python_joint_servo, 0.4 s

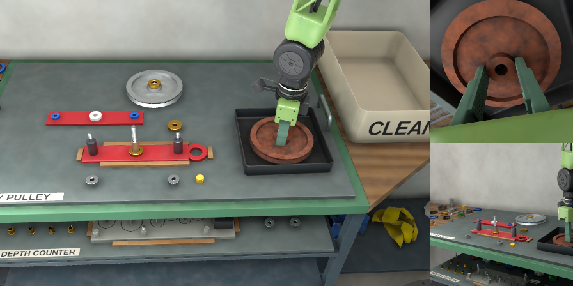R joints 7 41 131 2 7 -15, 651 -75 36, 0 0 -100, 10 -99 0, 40. Torso joints 658. Camera 567 758 775, 21 -70 -68, -94 -33 4
arm.servo_j([0.128, 0.717, 2.293, 0.026, 0.128, -0.256])
arm.gripper.move(0.040)
torso.move(0.658)

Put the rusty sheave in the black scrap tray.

arm.servo_j([0.128, 0.721, 2.294, 0.028, 0.123, -0.258])
arm.gripper.move(0.051)
